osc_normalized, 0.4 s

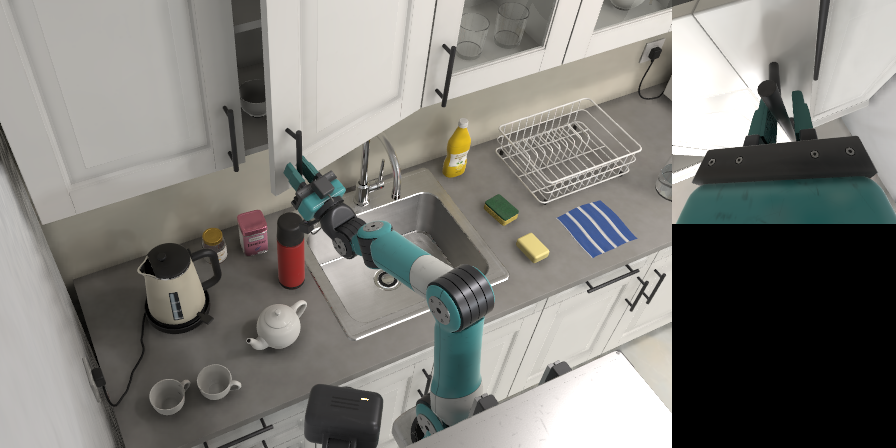R 727 15 677, 90 26 35, -27 96 0, 22. Camera -291 448 1784, 58 -30 -76, -43 -90 3

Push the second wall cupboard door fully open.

[-0.024, -0.004, 0.000, -0.001, 0.002, 0.021, 0.05]
